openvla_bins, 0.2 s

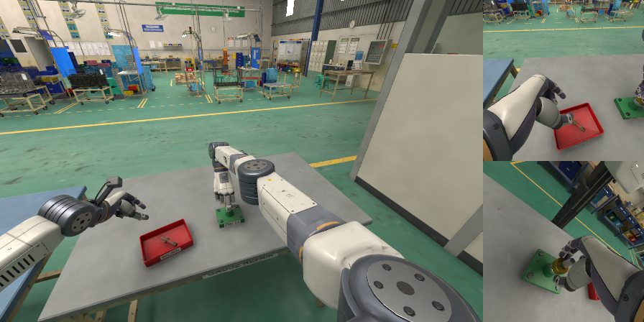R -54 175 782, -1 86 51, 24 50 -83, 42, tips 15 18 124, 24 75 126, 6 76 126, -10 41 66, -21 40 59. L -320 164 610, 48 54 69, 53 44 -72, 22, tips 15 -21 124, 15 -73 126, 6 -43 74, -10 -40 66, -22 -39 60. Base. Camera 644, 0 -86 -52

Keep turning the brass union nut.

128 128 128 128 128 128 111 128 128 128 128 128 128 128 128 128 128 128 128 128 128 128 128 128 128 128 128 128 58 128 128 128 128 128 128 128 128 128 128 128 128 128 128 128 128 128 128
